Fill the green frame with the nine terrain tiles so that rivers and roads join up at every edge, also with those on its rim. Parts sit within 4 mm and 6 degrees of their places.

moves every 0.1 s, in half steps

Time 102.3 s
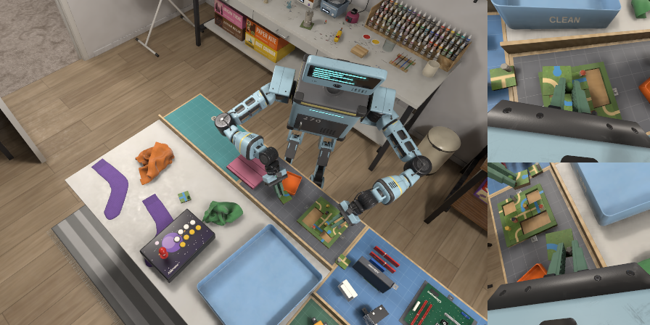C556 R568877455535577446417499445014e499847537 L629887421439575475461499592014e727837476

R547470452501540504500 L560500408499476498500
R543482460501538504500 L560500408499476498500
R539492465501538504500 L555500415499478498500
R538496471502540503500 L533500447498486501500
R536500474502540503500 L512500482
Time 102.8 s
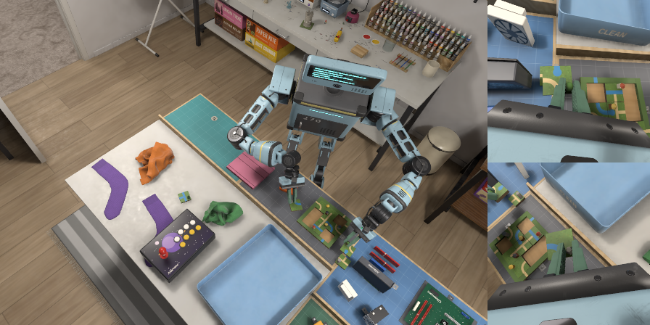C556 R581871443508579439402496482014e516849519 L645887397446575462442499582014e725837475

R534500478502538503500
R535500480502538503500e567488452
R536500484502538503500e564470452
R534500486502538503500e560456453
R533502488502538503500e560452457
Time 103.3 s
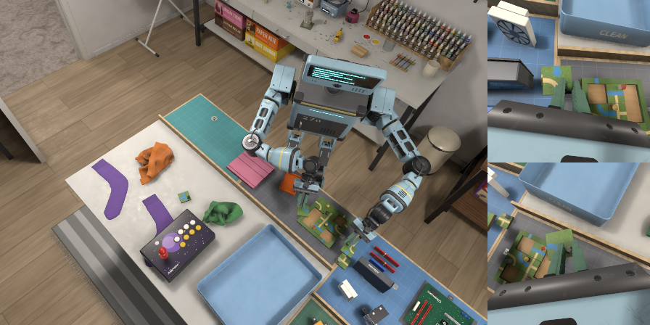C556 R590872437484580442402493518014e534844506 L645887397446575462442500581014e725837475

R536508492504538502500e565454461
R539516497504538502500e570458467
R540530501504538502500e575468474
R542544504503538500500e579478480
R546560509503538500500e584490487
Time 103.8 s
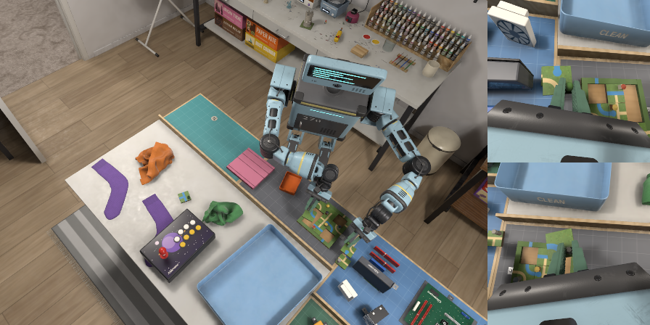C556 R601878437463582455415489551014e553834497 L645887397446575462442500581014e725837475

R545566512503534500500e583496492
R539560514503530500500e575506498
R523534508502518499500
R508512504
R500500500 L500498500
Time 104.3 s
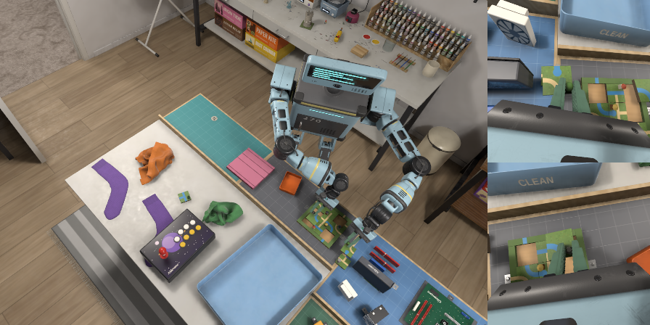C556 R609890439455582466427488568014e568835497 L645887397446575462442500581014e725837475

hold
hold
hold
R493504510500502500500
R487514519
R488534518
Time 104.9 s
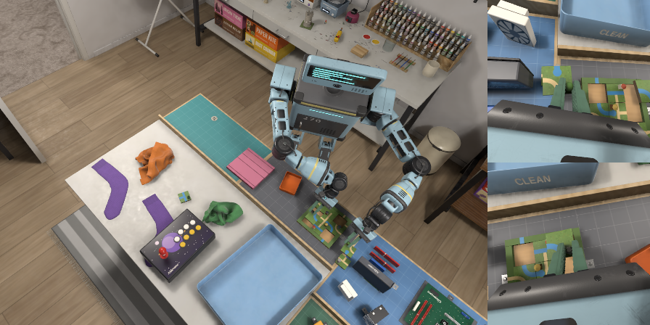C556 R607892441455582466428488568014e566836497 L645887397446575462442500581014e725837475

R495550511
R501550504
R503538500
R501522494
R500508490498500501500
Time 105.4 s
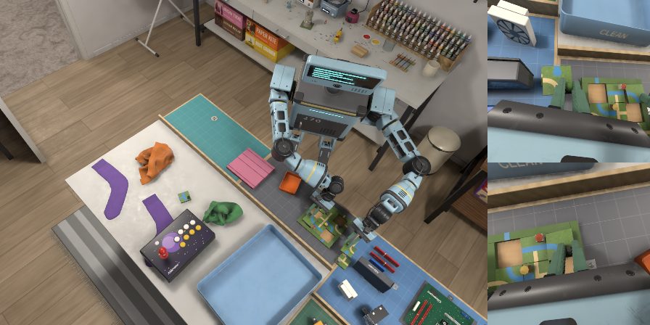C556 R607902442454582466428488568014e567841498 L645887397446575462442500581014e725837475

R501502492496500501500
R502504499493500500500
R500510503486500500500
R500514503480500500500
R500514503480500500500
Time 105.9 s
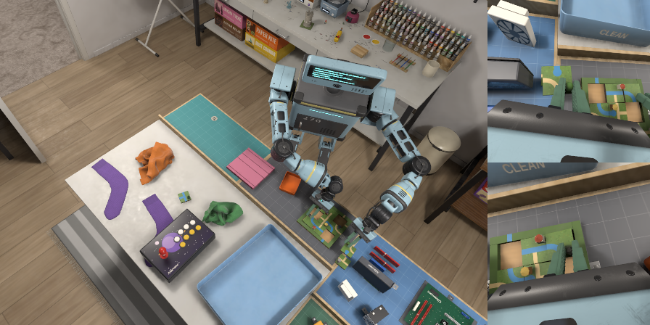C556 R607904441454578458428495569014e566843499 L645887397446575462442500581014e725837475

R500510503484500499500
R500506503
hold
R500500500500500500500
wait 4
R498500501
hold
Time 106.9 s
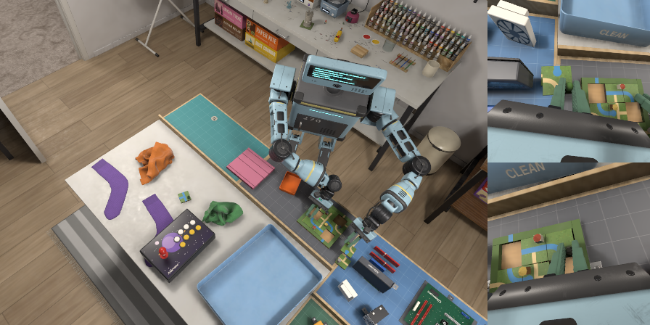C556 R607906442454576453428500570014e565844499 L645887397446575462442500581014e725837475

hold
hold
R500500500500500500513
hold
hold
hold
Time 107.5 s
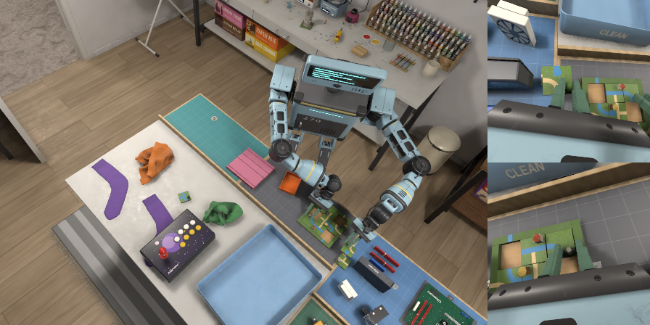C556 R607906442454576453428500570027e565844499 L645887397446575462442500581014e725837475

R502482503e501482494 L490498520502500499500e504488499
R506448505e497454485 L471492555506502498500
R482436503500498500500e470446485 L458488582507504500500
R436452499500492500500 L452494595509504499500
R399466493500488500503 L451496594507504500500
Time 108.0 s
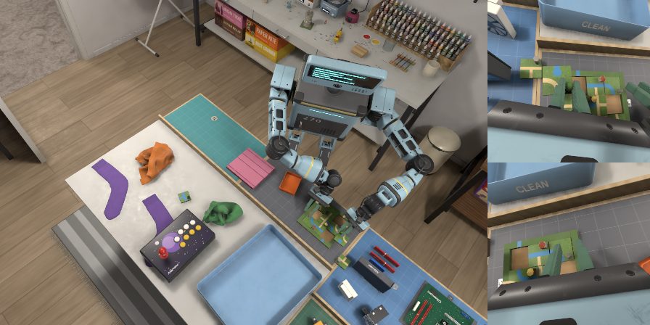C556 R602895443456575451426500567027e557835497 L638886412446577466443496582014e728835476

R391472492500486500500 L450498592507504500500
R394472492500486500500 L452502591510504500500
R393474495501486502500 L453502592510504500500
R391478495501484502500 L453506592508504501500
R391482499500484500500e398470550 L453514590507504500500e483512493
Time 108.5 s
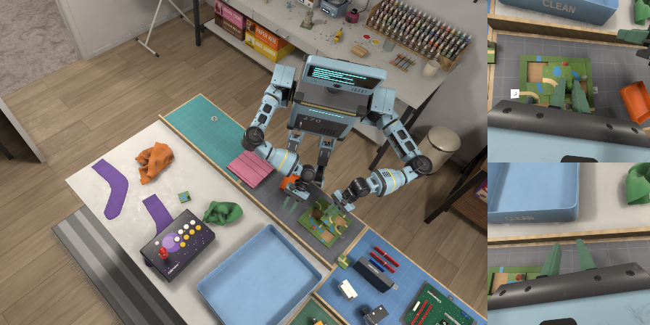C556 R573888441463575446418500557030e527828504 L624886437445579474446490584014e727837476

R391486502500482500503e401470558 L456520583507504500500e477514492
R390490505500480500500e406476567 L462520571507504500500
R390494507501480502500e411482575 L476518549
R392496511501480502500e419486580 L489508523503502500500
R392500513500478500500e425486585
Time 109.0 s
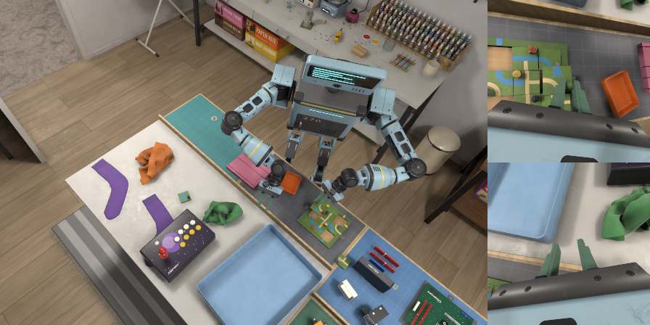C556 R543885443473575440409500541033e502822523 L616891452445581479448486584014e722840475

R391504516502478499500e433488589
R390498517500478500503e443488589
R392500521500478500500e451488589 L500500500
R391502523500478500500e460490582
R394498524500478500500
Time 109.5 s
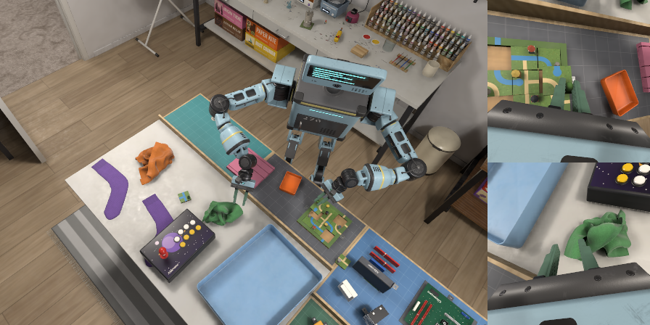C556 R517886447485575436403500523036e488818546 L616891452445581480449486585014e722841475

R394500527501478502500
R394506531501478502500
R398510533500480500500
R406512533500482500500
R410514532501484502500e494496533
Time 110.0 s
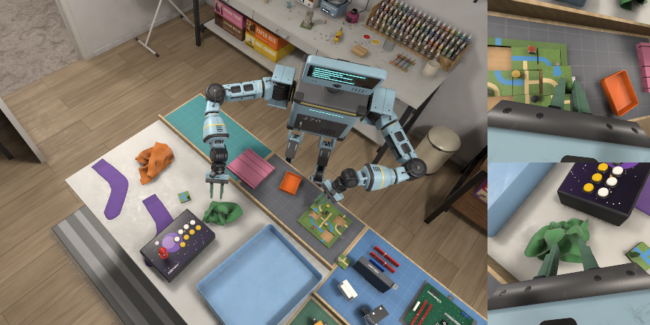C556 R487887456499575434400500503036e483818563 L616891452445581480449486585014e722840475

R414520534501484502500
R415524536500486500500
R413530543500486500500e497536524
R411528544500484500500e500540517
R415528543501486502500
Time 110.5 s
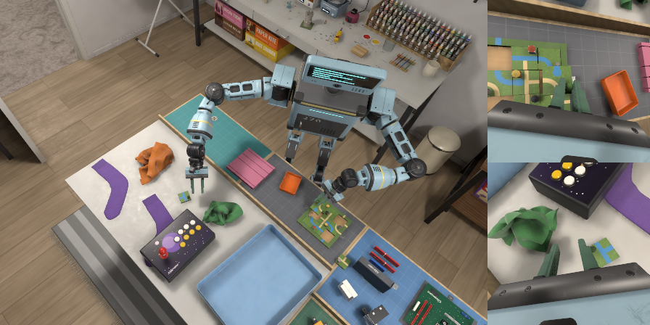C556 R463894466507575435401500489036e482823569 L616891452445581480449486585014e722840475

R430522533500488500500
R460514519500492500500
hold
R500500500
hold
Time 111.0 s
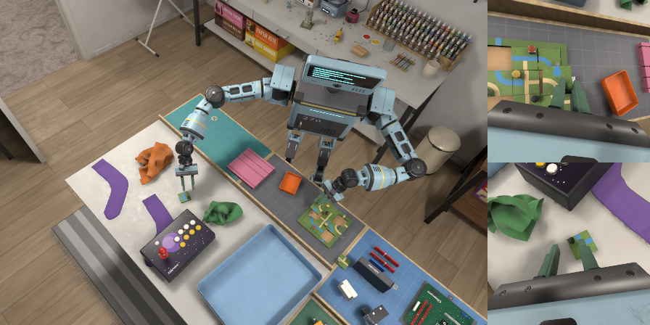C556 R453897471511575435401500483036e483827568 L616891452445581480449486585014e722840475

hold
hold
hold
L498500501
hold
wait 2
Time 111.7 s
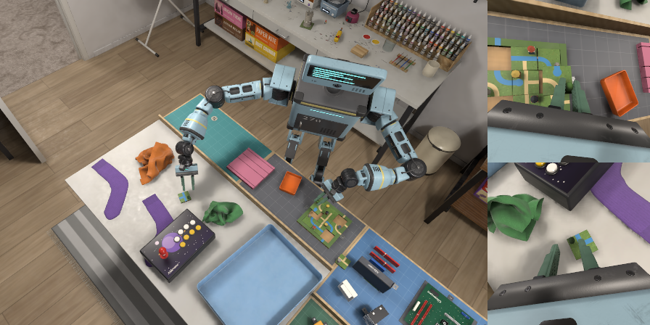C556 R453897471511575435401500483036e483827568 L616891452445581480449486585014e722840475

R498512480 L505502489500498500500
R498526460503502500500 L507510483
R502536462 L506530488500498500500
R502536479 L503548500
R501530492 L501550504
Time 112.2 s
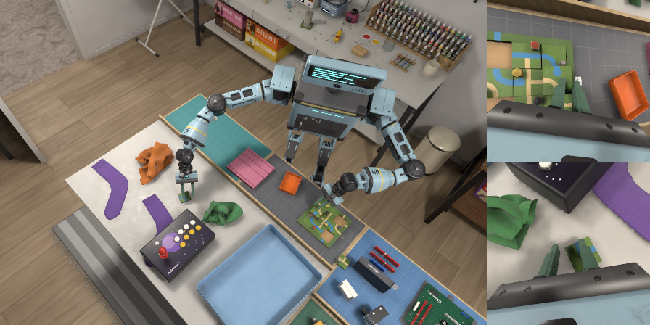C556 R453904464510576436401500484036e485831559 L617898450445581479447486584014e722843476

R501520494498500501464 L500540503498500501500
R500512497 L499522496
L500508490
L501500492497500500500
L499502498493500500500
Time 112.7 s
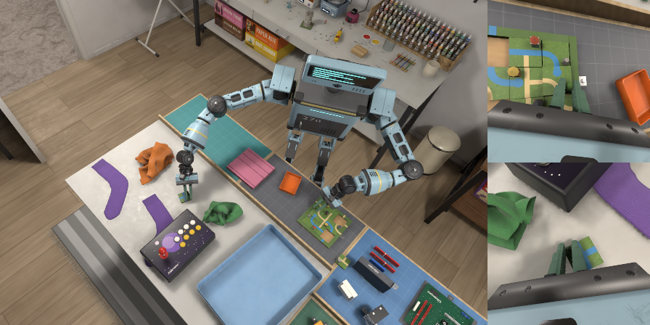C556 R453906463510576435401500484012e486833558 L617903449445580478448487584014e722846477

L500510500486500500500
L500514503478500501500
L500518503480500500500
L500512503486500500500
L498506501493500500500e500504500
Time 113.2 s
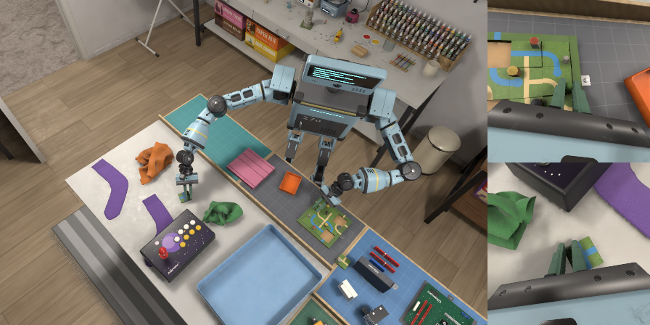C556 R453906463510576435401500484012e486833558 L617906450445576465447501585014e723851479

hold
hold
hold
L500502500500500500513
hold
hold
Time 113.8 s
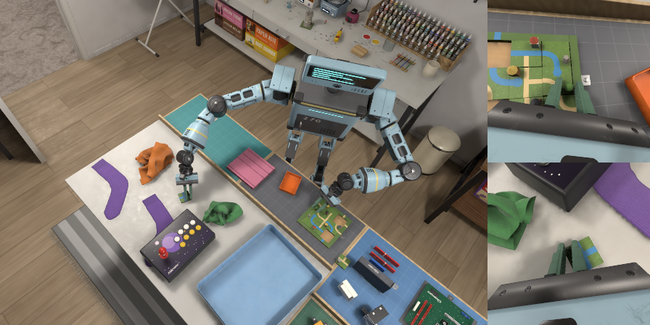C556 R453906463510576435401500484012e486833558 L617906450445576465447501585027e722851479

hold
R499492498 L501482502
R499476498 L505448504
R500454500 L513436481500494500503
R500436500 L523452439498484501500
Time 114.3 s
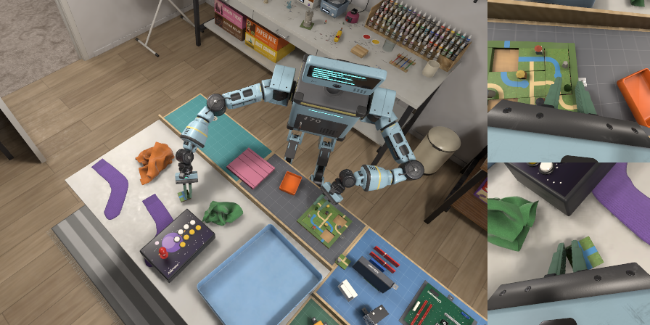C556 R453901463510576435401499484012e485831559 L618897449445576464446501584030e724847478

R518432497500504500500 L530474408498476504503e507476495
R553440492500510500500 L529484396498474504500
R576450490499516498500 L529488396498474504500
R582460491499518498500 L529496403497476502500
R579466490499520498500 L527498407497476502500
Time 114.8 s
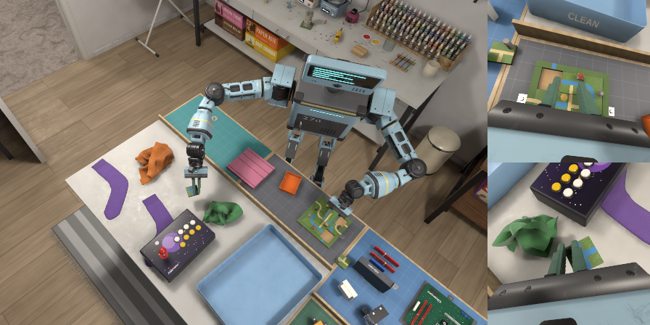C556 R467886461503576435400499495012e482821568 L626893423453573451428500570033e724843477

R577476491500522497500 L526502413497478502500e483498490
R577484491502522499500 L526504415497478502503e482496488
R582492491500524500500e501506492 L526508413497476502500
R586496490499528498500e503514480 L527514407497476502500
R590500488499532498500 L526520413497478502500
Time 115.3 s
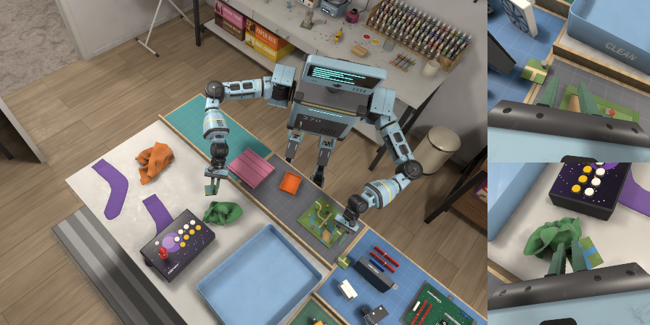C556 R489882460489576436401500516012e482820567 L634894399462571440415500553036e717843474

R592500488500532500500 L524524427496480501500
R595500489498532501500 L517516451497486500500
R595502492499530498500e519512427 L506506481
R595506492499528498500e525510421
R595512492500526500500e533510412
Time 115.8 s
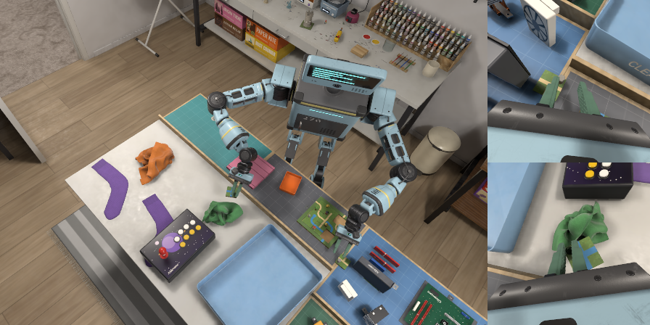C556 R514883457472576441410500543012e486823550 L637897388468570436410500544036e712846472

R595518492500522500500e541510409
R593522493500520500500e548516412 L500502500
R567514494500514500500
hold
R503502500
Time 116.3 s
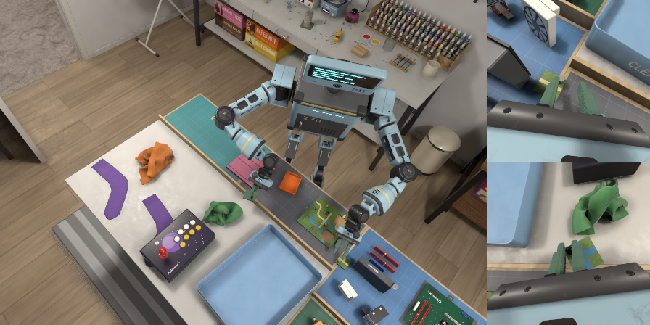C556 R533886455463575446417500556012e496826533 L637897388468570436410500544036e712845472

hold
hold
R500500500500502500500 L505508487
L511518470498502501500
L507528468
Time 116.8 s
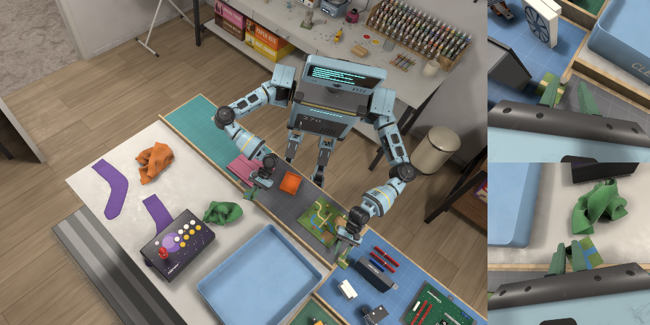C556 R532887455463576446418500557012e496826533 L638899385468569436411500545036e711846472

L502532479
L495528489
L497522492
L498514497
hold
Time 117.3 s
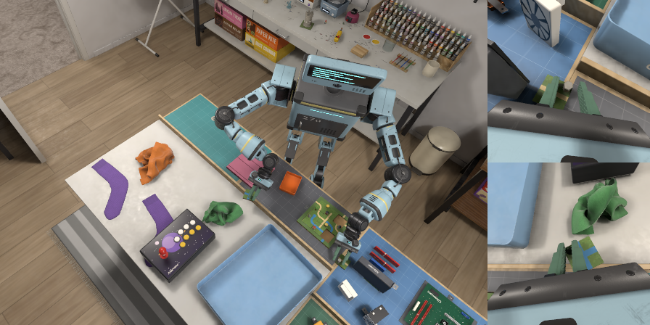C556 R532887455463576446418500557012e496826533 L638905382467569436411500545036e706849472

hold
L502498499500500500465
hold
hold
L500500500
